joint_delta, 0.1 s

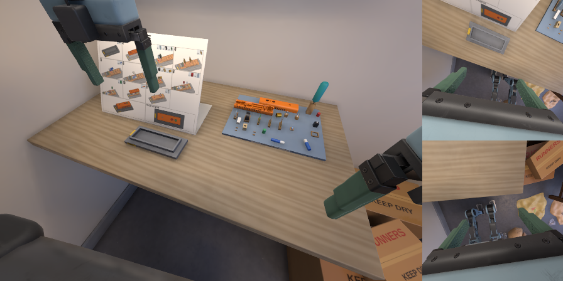R joints 153 46 -79 133 126 -98 91, 324 -169 225, 0 0 -100, 0 -100 0, 110. L joints 157 47 -92 103 116 -106 59, 470 239 265, 0 0 -100, 0 -100 0, 110. Torso joints 272. Base. Head 13 48. Camera 231 17 410, 65 14 -74, 22 -98 0

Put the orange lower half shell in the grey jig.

R499498499498499500500500 L499500499499499500498500 B501501503
